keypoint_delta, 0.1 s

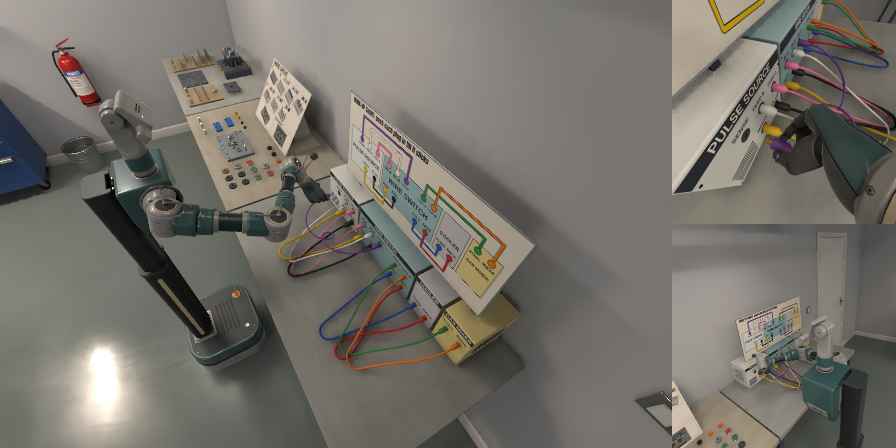R -43 995 1023, 38 82 43, 52 19 -83, 5, tips 16 33 124, 15 61 126, 7 45 62, -10 43 56, -22 42 51. Base. Camera 1979, 0 76 65, 100 -1 0

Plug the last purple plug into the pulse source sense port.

R523507513506500494499499501t504538480i509459477m500500500r500500500l501499501 B500500500
